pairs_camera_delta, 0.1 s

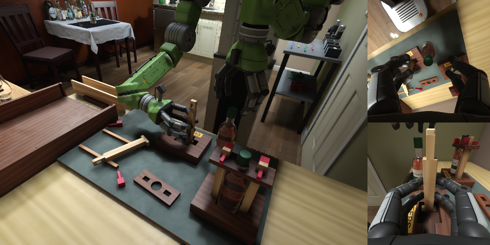R 20 14 598, 84 46 -29, -50 45 -74, 17, tips 19 -14 146, 18 19 146, -18 17 146, -18 -16 146. L 138 -58 510, -7 81 59, 54 52 -66, 77, tips 18 46 146, 18 -46 147, -18 -46 147, -18 46 147. Base. Camera 1281, 6 -81 -59

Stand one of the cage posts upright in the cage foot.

R: position x=+8 y=+3 z=-3 rotation rx=+0.1 ry=+0.0 rz=+0.1 grip=-15 thumb thumb_x=+0 thumb_y=+15 thumb_z=-7 index index_x=+0 index_y=-21 index_z=-9 middle middle_x=+0 middle_y=-20 middle_z=-8 ring ring_x=+0 ring_y=+19 ring_z=-7 | L: position x=+0 y=+0 z=+0 grip=+1 thumb thumb_x=+0 thumb_y=+0 thumb_z=+0 index index_x=+0 index_y=+0 index_z=+0 middle middle_x=+0 middle_y=+0 middle_z=+0 ring ring_x=+0 ring_y=+0 ring_z=+0 | base forward=+0 left=+0 turn_left=+0.0
